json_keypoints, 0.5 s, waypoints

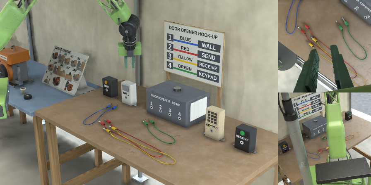R 796 20 1153, 3 29 -96, 99 -12 0, 24. Base. Camera 386 -2067 1880, 20 90 -38, 98 -22 -2
{"arm": {"points": [791.8, -14.9, 1267.9, 773.9, 22.5, 1153.2, 817.2, 17.3, 1153.0]}, "base": [0.0, 0.0, 0.000]}

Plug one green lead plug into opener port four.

{"arm": {"points": [942.2, -2.7, 1209.5, 908.8, 34.7, 1098.3, 950.7, 47.0, 1098.4]}, "base": [0.0, 0.1, 0.000]}
